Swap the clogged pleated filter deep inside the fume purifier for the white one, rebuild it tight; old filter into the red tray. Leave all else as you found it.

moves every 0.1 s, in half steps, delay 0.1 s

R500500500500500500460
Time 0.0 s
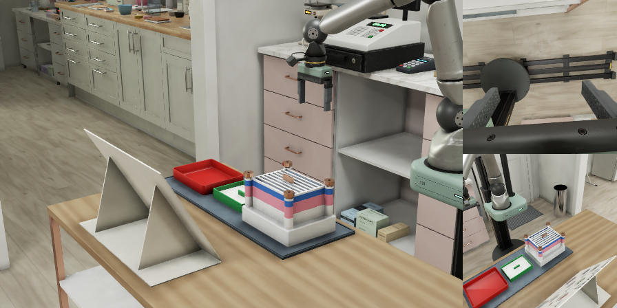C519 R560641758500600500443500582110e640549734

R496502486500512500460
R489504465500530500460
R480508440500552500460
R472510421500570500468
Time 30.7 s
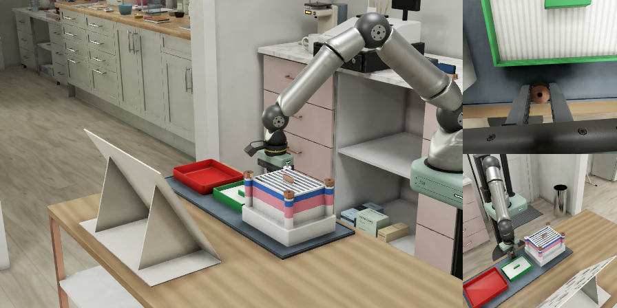C519 R527693703500600500440500580024e595577718

hold
R501498498
R501484498
R500460500
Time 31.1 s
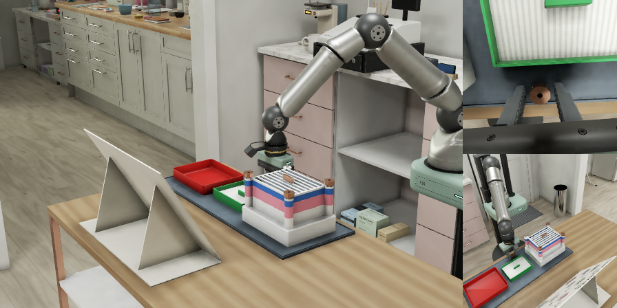C519 R527694703500600500440500580038e595577718

R500432500500512500500
R499412496500534500500
R501400484500556500500
R502400469500572500500
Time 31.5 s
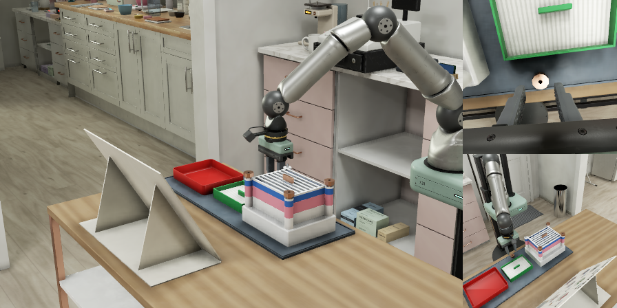C519 R527680702500600500450500587038e601571718

R502410450500580500500
R503424434501582498500
R504438419501582498500
R506452407500582500500
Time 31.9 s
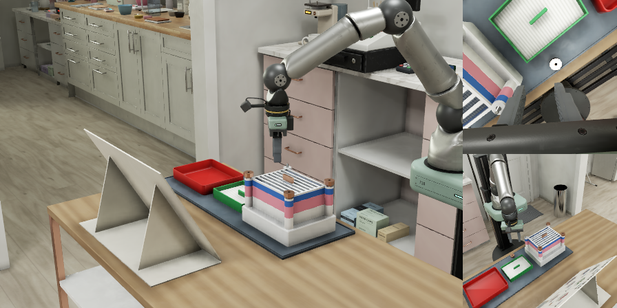C519 R528660692500600500506500600038e609566711

R506466401500582500500
R506478396500582500500
R506488396500582500500
R506494394500582500500
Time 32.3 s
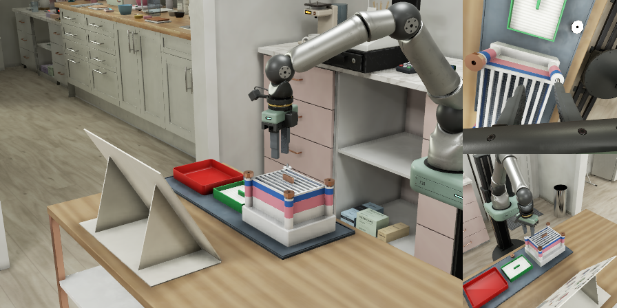C519 R529652671500600500563500577038e611569699

R506500394500582500500
R507506393500584500500
R506510394500582500500
R506514396500582500500
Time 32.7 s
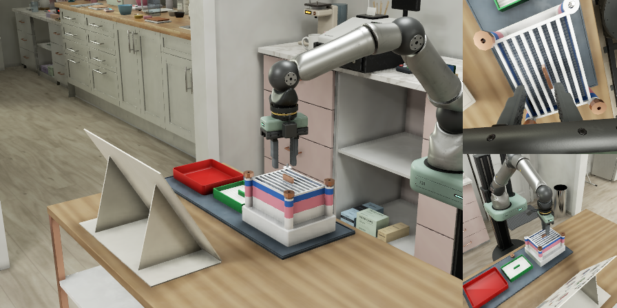C519 R531651647500600500597500525038e611577685

R505514411499572502500
R505512430499554502500
R504508457500534500500
R502506482500516500500
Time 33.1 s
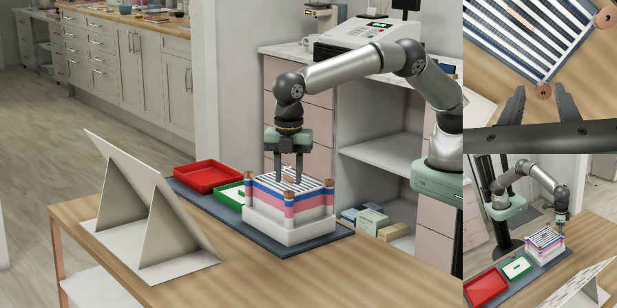C519 R532654628500600500596500473038e609589674

hold
R499498502
hold
hold
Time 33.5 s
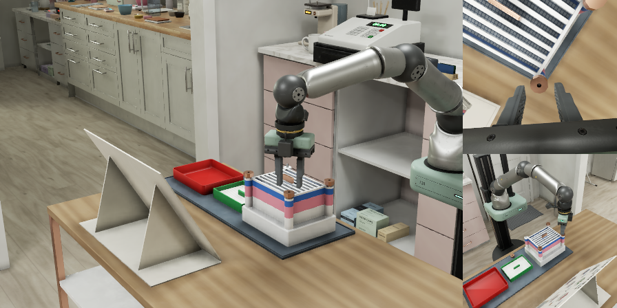C519 R532654625500600500594500466038e609591673

R498516499
R497530501500498500500
R499534502
R500528500
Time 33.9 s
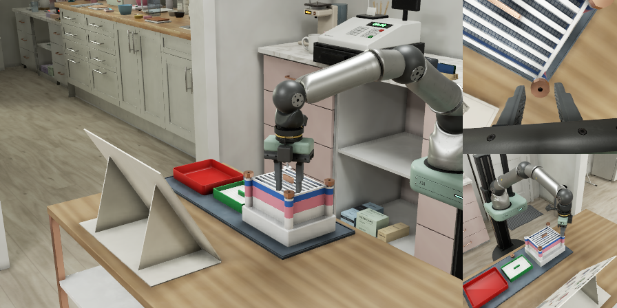C519 R532658626500600500594500467038e608591672

hold
R500506500
hold
hold
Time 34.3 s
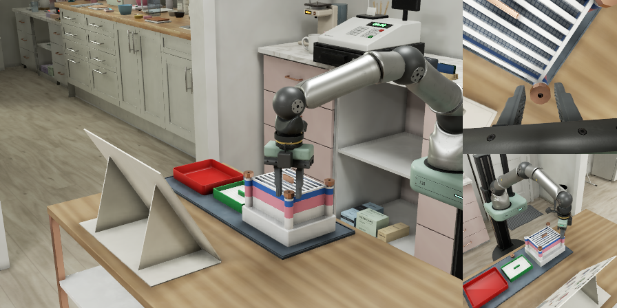C519 R532661626500600500595500467038e608592672

R501498498500500500462
hold
R500500500
hold
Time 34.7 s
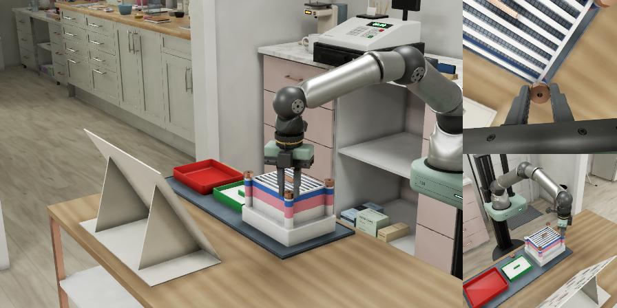C519 R532661625500600500594500467026e608592672

R500500500500492500500
R500500500500454500500
R500500500500412500500
R500500500498392499500
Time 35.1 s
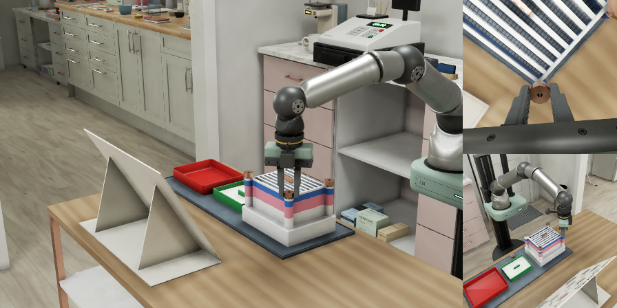C519 R532661625500600501600500491026e608592672

R500500500498388499500
R500500500500388500500
R500500500500390500500
R500500500500390500500
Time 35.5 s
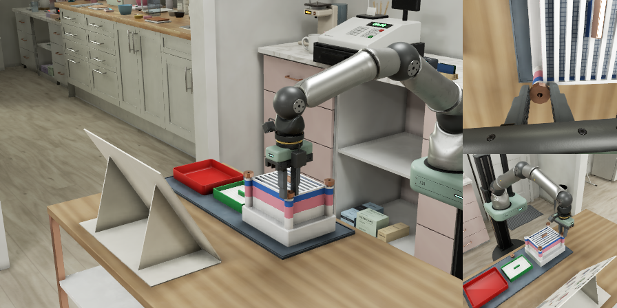C519 R532661625500600500573500569026e606590676

R500500500500388500500
R500500500501388498500
R500500500501390498500
R500500500500390500500
